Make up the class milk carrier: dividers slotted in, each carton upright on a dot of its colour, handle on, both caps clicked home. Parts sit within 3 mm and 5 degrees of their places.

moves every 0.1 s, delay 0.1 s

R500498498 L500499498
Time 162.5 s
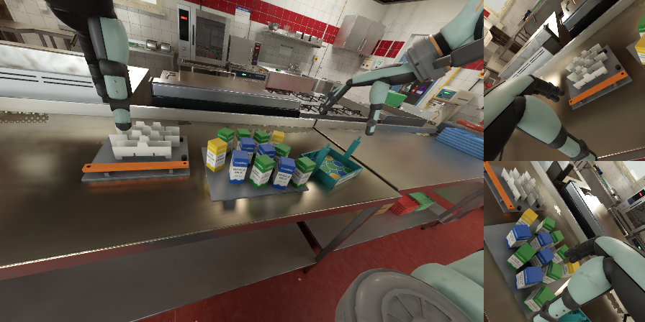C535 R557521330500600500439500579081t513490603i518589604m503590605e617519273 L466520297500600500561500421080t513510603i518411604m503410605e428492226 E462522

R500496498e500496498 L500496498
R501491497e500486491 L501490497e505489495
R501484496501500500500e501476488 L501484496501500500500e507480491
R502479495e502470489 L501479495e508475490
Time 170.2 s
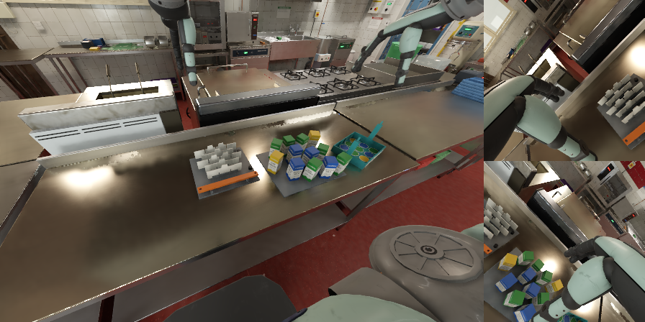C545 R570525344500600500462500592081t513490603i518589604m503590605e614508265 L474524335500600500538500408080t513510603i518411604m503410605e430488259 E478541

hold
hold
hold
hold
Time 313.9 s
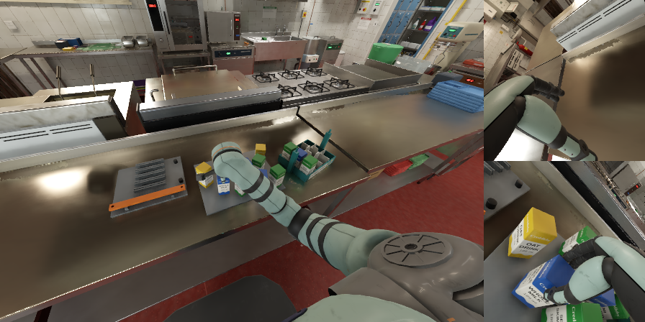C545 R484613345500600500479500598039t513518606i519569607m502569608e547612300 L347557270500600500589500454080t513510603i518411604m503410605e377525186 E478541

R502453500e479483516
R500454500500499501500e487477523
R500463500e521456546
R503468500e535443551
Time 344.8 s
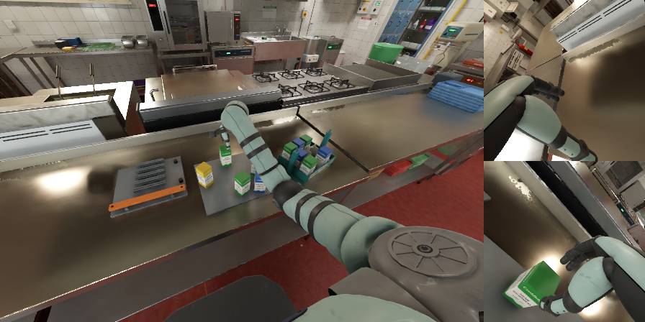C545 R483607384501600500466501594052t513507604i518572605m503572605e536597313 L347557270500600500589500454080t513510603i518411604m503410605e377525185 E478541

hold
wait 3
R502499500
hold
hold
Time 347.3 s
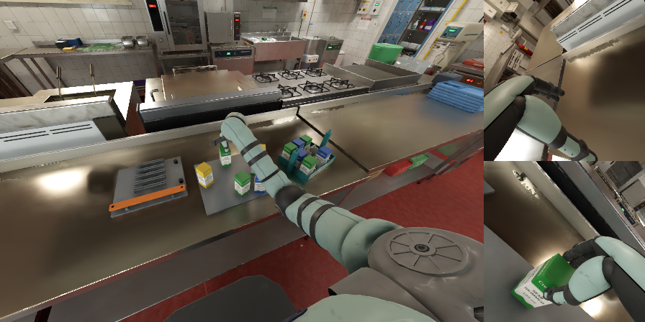C545 R483616384500600500466499594039t514518606i520570607m503570608e538600312 L347557270500600500589500454080t513510603i518411604m503410605e377525186 E478541

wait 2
R502491500
R502480500
R501466499
R501454499500501500500
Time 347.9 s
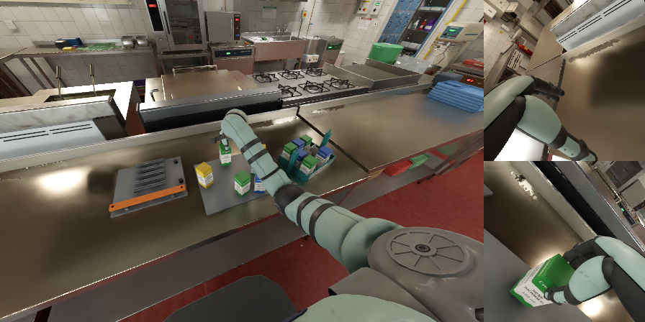C545 R483612384500600500466500594039t513519606i519570607m503570608e537598312 L347557270500600500589500454080t513510603i518411604m503410605e377525186 E478541

R506449499500502500500
R513450500500504500500
R527461502500509500500
R540475504500514500500
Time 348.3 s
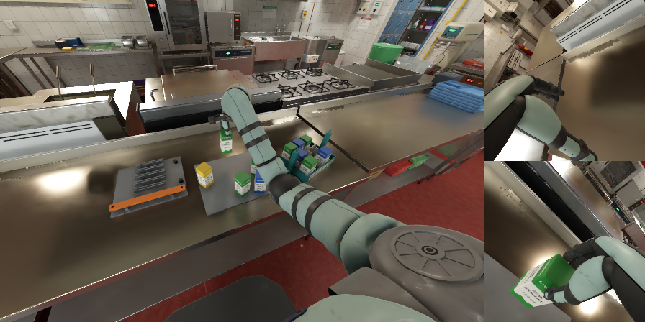C545 R486592384499600500469500595039t513519606i519570607m503570608e532591316 L347557270500600500589500454080t513510603i518411604m503410605e377525185 E478541

R548487506500516500500
R551495506500517500500e516505502
R552498505500518499500
R552499505500518499500
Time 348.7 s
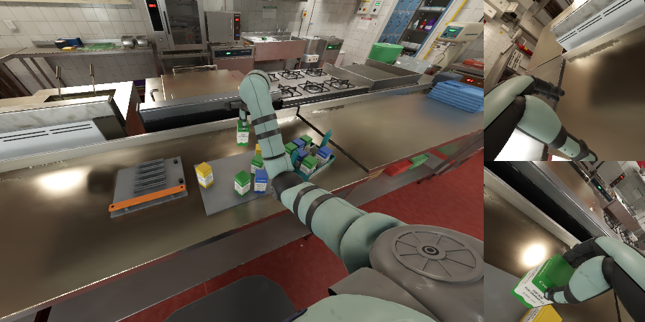C545 R505585387499600500492500600039t513519606i519570607m503570608e535591317 L347557270500600500589500454080t513510603i518411604m503410605e377525185 E478541

R552498505500518499500
R552499505500518499500
R552499506500518500500e520501503
R551499506500518500500e521499503
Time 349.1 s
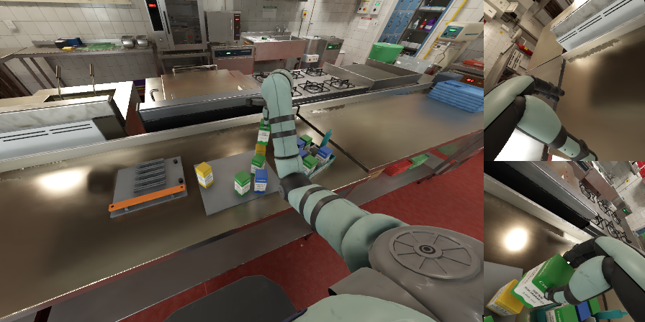C545 R527585390500600500519500598039t513519606i519570607m503570608e541593318 L347557270500600500589500454080t513510603i518411604m503410605e377525185 E478541

R552499505500518499500e520498503
R551498505500518499500e521496503
R551498505501518499500
R550498505501518500500
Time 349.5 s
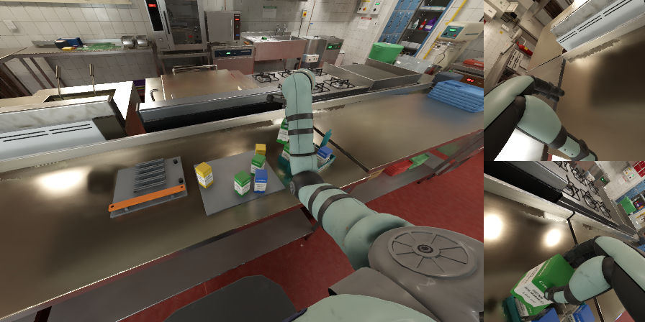C545 R549585393500600500545500589039t513519606i519570607m503570608e550592319 L347557270500600500589500454080t513510603i518411604m503410605e377525185 E478541

R548498505500517500500
R545498504500515499500
R537498503500513499500
R530499502500511500500
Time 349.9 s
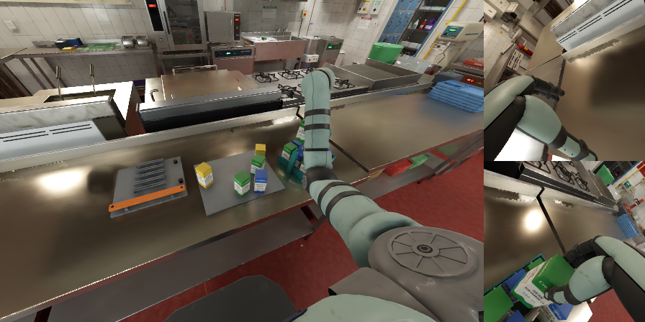C545 R570585396500600500566500575039t513519606i519570607m503570608e558589321 L346557270500600500589500454080t513510603i518411604m503410605e377525185 E478541

R526499502501509500500e516494501
R524500502501508499500
R520504501500506499500
R514506500500505500500
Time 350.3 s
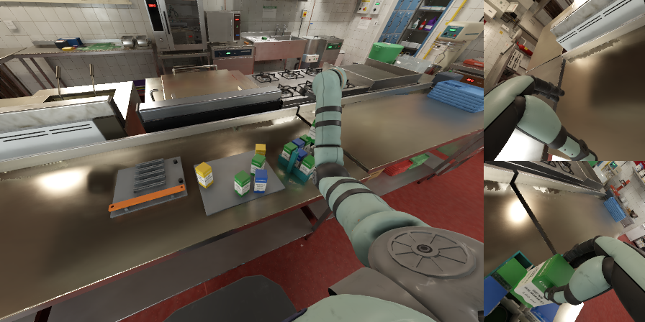C545 R583586397500600500577500564039t513519606i519570607m503570608e565585322 L346557270500600500589500454080t513510603i518411604m503410605e377525185 E478541

R508503500
R502500499
hold
hold
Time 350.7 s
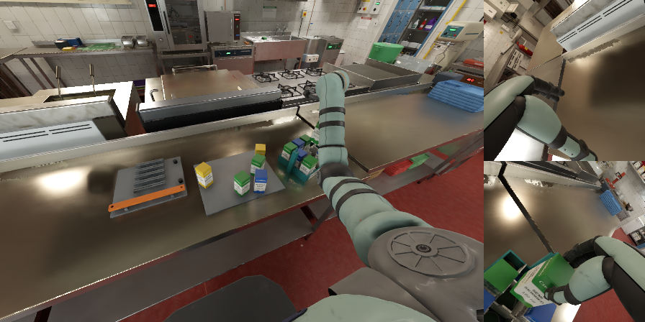C545 R587588398500600500580500560039t513519606i519570607m503570608e567585321 L346557270500600500589500454080t513510603i518411604m503410605e376525185 E478541

hold
hold
hold
R499498498
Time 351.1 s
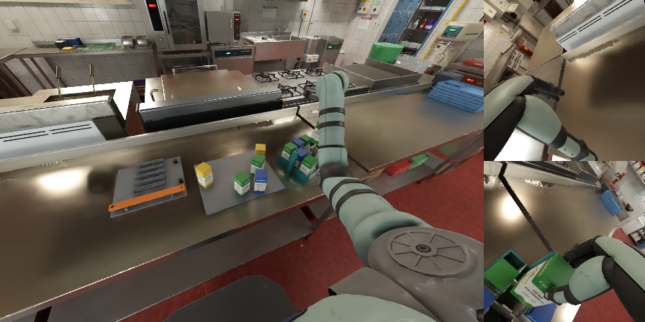C545 R586588398500600500580500560039t513519606i519570607m503570608e567586321 L346557270500600500589500454080t513510603i518411604m503410605e377525185 E478541

hold
hold
hold
R500504498500500498500
R499512498499500496500
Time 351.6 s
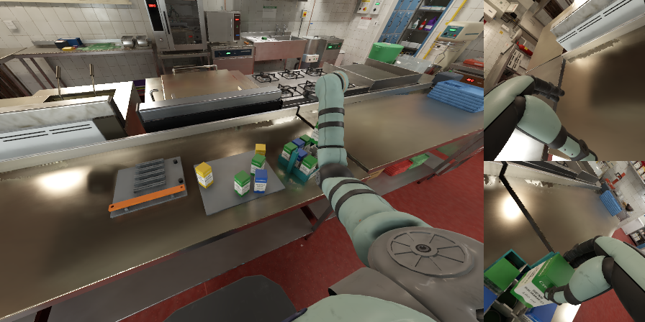C545 R586588398500600500580500560039t513519606i519570607m503570608e566586321 L346557270500600500589500454080t513510603i518411604m503410605e377525185 E478541

R500520498
R500525499
R500522499
R500517499
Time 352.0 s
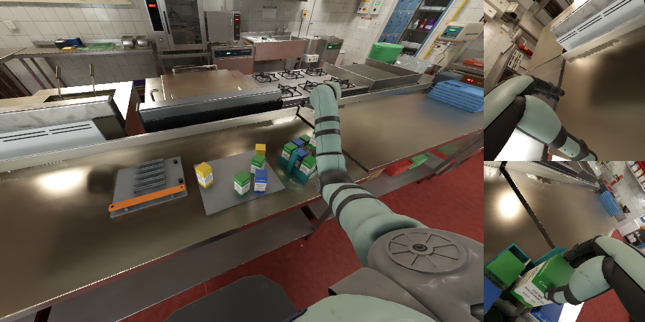C545 R586597397504600499580497560039t513519606i519570607m503570608e568591318 L346557270500600500589500454080t513510603i518411604m503410605e377525185 E478541

R501515498
R501515498
R500516499e507506494
R500516499e507505494
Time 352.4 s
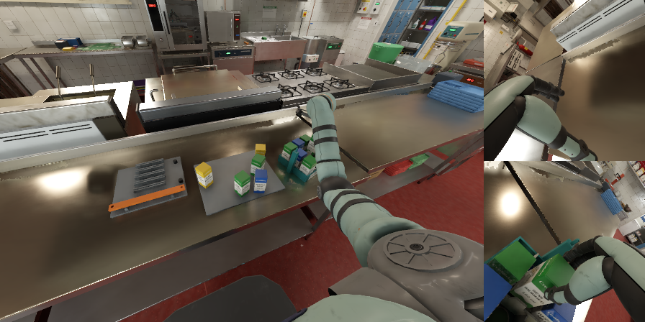C545 R586606397504600499580497560039t513519606i519570607m503570608e569594316 L346557270500600500589500454080t513510603i518411604m503410605e377525185 E478541

R501515499
R500514499
R500511498
R500506499
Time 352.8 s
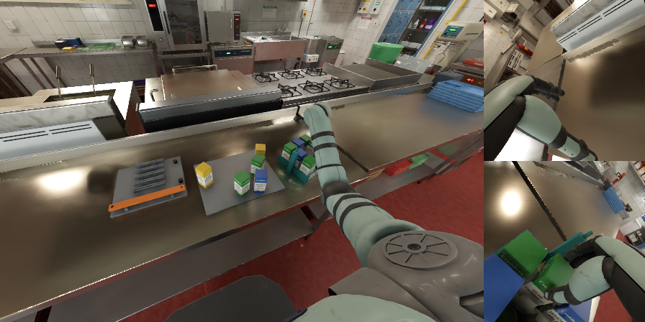C545 R586614397504600499580497560039t513519606i519570607m503570608e571596313 L346557270500600500589500454080t513510603i518411604m503410605e377525185 E478541

R500502499
hold
hold
hold
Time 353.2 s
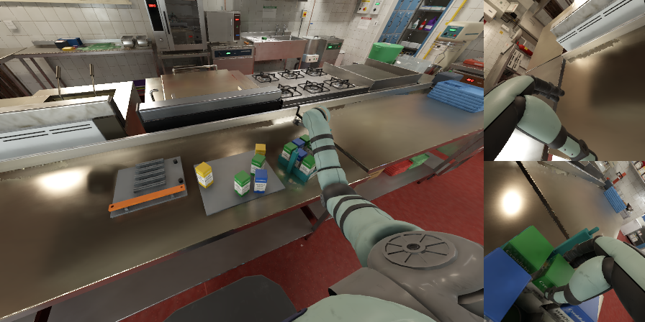C545 R586616397504600499580497560039t513519606i519570607m503570608e571597313 L346557270500600500589500454080t513510603i518411604m503410605e377525185 E478541

Rt497488499i500504500m500504500
Rt497487499i500506500m500506500
Rt497487499i500507500m500508500
R501499499t498486498i500502499m500503499
Rt499493499i499501499
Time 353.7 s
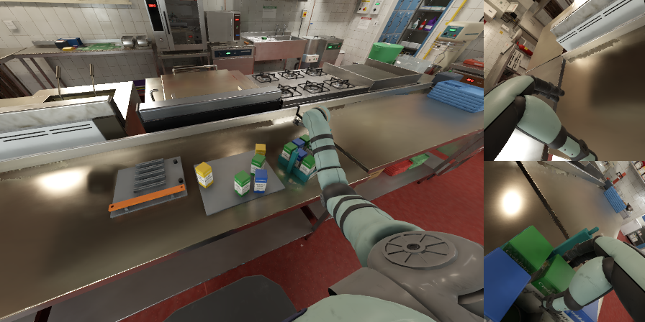C545 R586616397504600499580497560055t511508605i519576607m503576608e571597313 L346557270500600500589500454080t513510603i518411604m503410605e377525185 E478541

Rt499499500m501500499
Rt500503500i499499499m501500498
hold
Rt500502500m500499499
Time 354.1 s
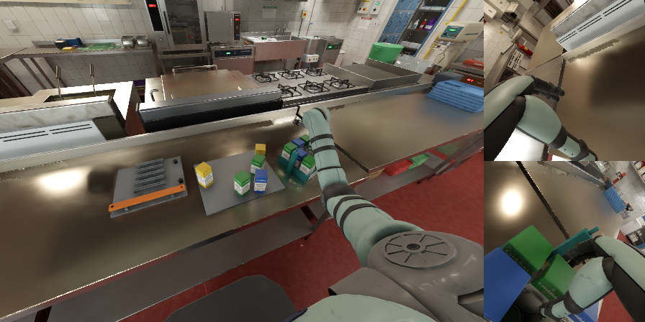C545 R586616397504600499580497560060t510503604i518575606m503576606e571597313 L346557270500600500589500454080t513510603i518411604m503410605e377525186 E478541

Rm500498499
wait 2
R500489499t503502500i500498500m500498500
R500478499500499500500t503504500i500497500
R496466498500498500500t503501500i500498500
R490458495500495500500t501500500
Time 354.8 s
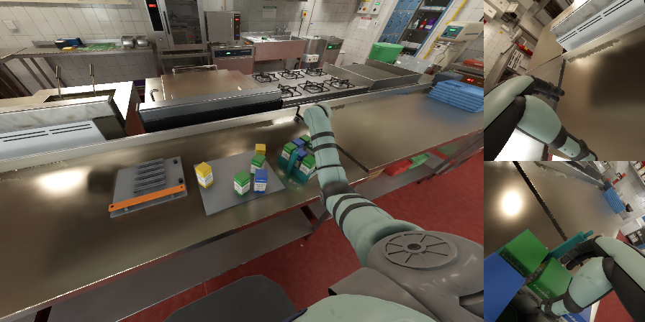C545 R586611397504600500579497561054t512506604i518573605m503573605e571596314 L346557270500600500589500454080t513510603i518411604m503410605e377525185 E478541

R477464491500490500500
R465476487500485500500e485505499
R460488486499483500500e485510495
R460496485499482500500e484513493
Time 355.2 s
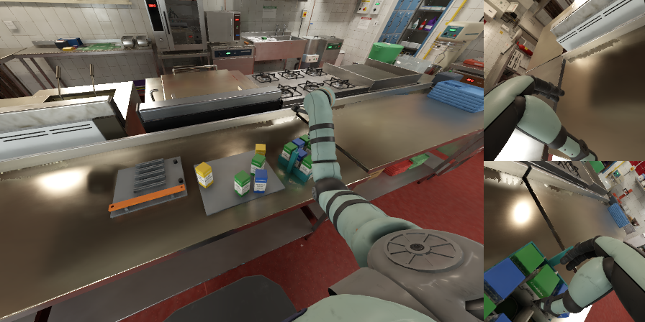C545 R576597394504600501569497572053t513506604i518572605m503573605e565596316 L346557270500600500589500454080t513510603i518411604m503410605e377525185 E478541

R459500485499482501500e483513492
R459500485499482501500e483511492
R459500485499482501500e483510493
R458500485499482501500e483509493
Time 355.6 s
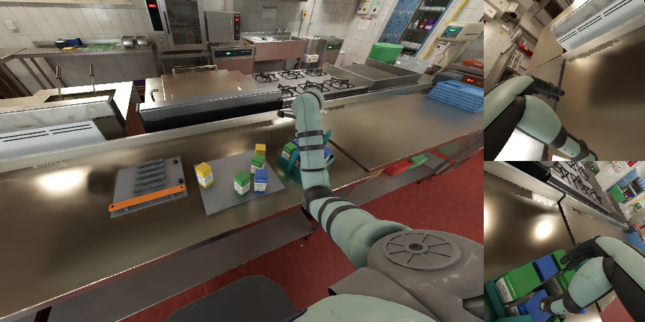C545 R558596387504600501547498588053t513506604i518572605m503573605e558601312 L346557270500600500589500454080t513510603i518411604m503410605e377525186 E478541

R459499485499482501500
R459499486499481501500
R459499486499481501500
R459499485500482501500e486504495
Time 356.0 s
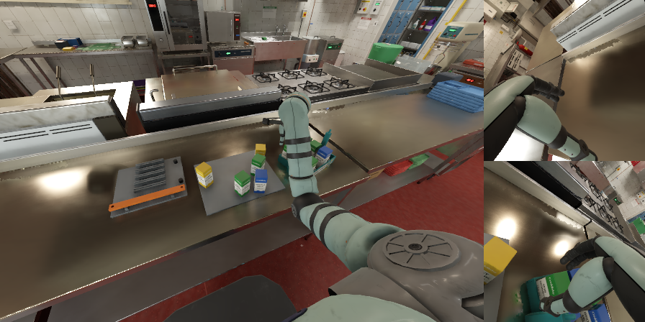C545 R539596381503600501520499598053t513506604i518572605m503573605e550605309 L346557270500600500589500454080t513510603i518411604m503410605e377525186 E478541

R460499485500482501500e488503495
R460499486499482501500e489501497
R460499486499482501500e497499501
R460500485499482501500e498499501
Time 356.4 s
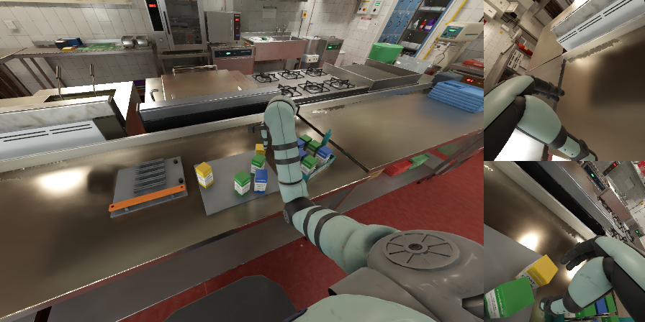C545 R520596374502600501492499600053t513506604i518572605m503573605e544606307 L346557270500600500589500454080t513510603i518411604m503410605e377525186 E478541

R460499485499482501500e494498501
R460498486500482501500e500495505
R460499486500482501500e500494506
R460500485499482501500
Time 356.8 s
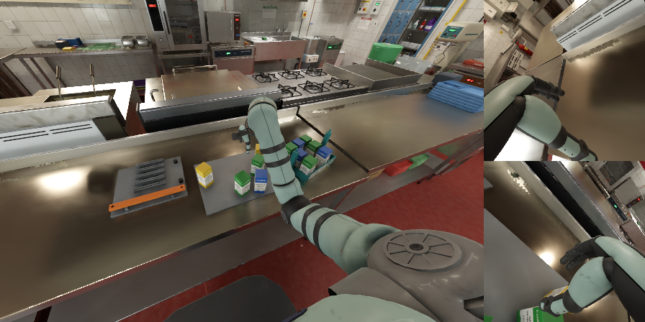C545 R501596368502600501465499594053t513506604i518572605m503573605e543605308 L347557270500600500589500454080t513510603i518411604m503410605e377525186 E478541

R460499485499482501500
R460499486499482502500e497490509
R460499486499482502500e498488511
R462502486499482501500
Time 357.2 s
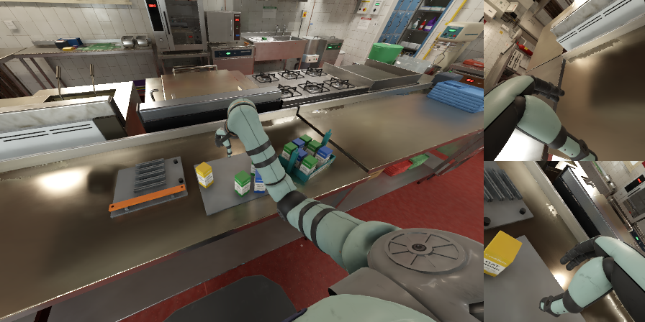C545 R483596361501600501440500580053t513506604i518572605m503573605e540602310 L347557270500600500589500454080t513510603i518411604m503410605e377525186 E478541

R465511487500484501500
R470519489500487501500e500498502
R483522494500492501500e507501502
R496520498e507505497
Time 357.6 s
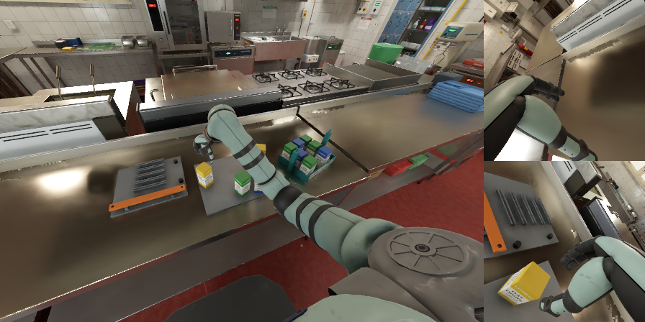C545 R467601355501600500423500563053t513506604i518572605m503573605e537599312 L347557270500600500589500454080t513510603i518411604m503410605e377525186 E478541

R502512500e504505496
R502503500
hold
hold
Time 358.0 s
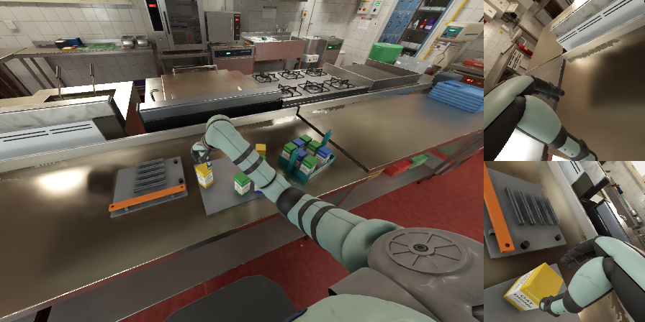C545 R465607355500600500421500562053t513506604i518572605m503573605e539601310 L347557270500600500589500454080t513510603i518411604m503410605e377525186 E478541

hold
hold
R503499500
hold
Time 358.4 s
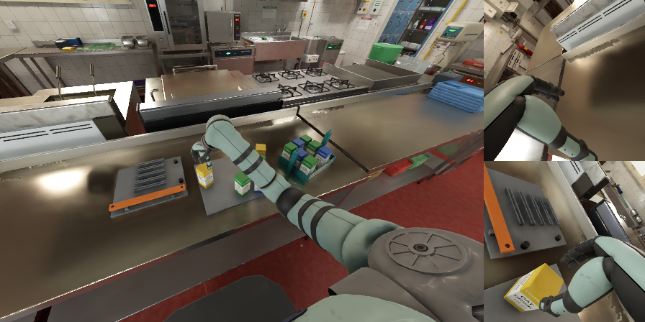C545 R465607355500600500421500562053t513506604i518572605m503573605e539601310 L347557270500600500589500454080t513510603i518411604m503410605e377525186 E478541

hold
R502498500
hold
hold
R501507499499499500500
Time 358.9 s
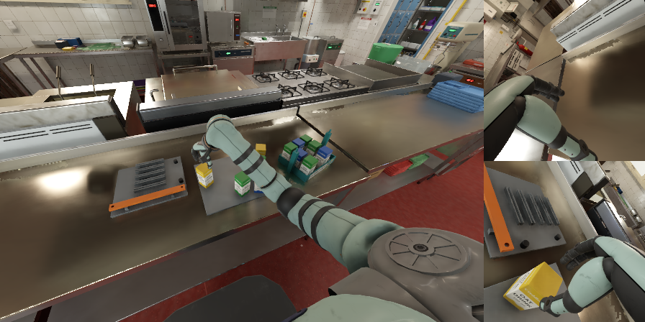C545 R465607355500600500421500562053t513506604i518572605m503573605e539601311 L347557270500600500589500454080t513510603i518411604m503410605e377525186 E478541

R501515499499498500500
R501517499
R501515499
R501509499
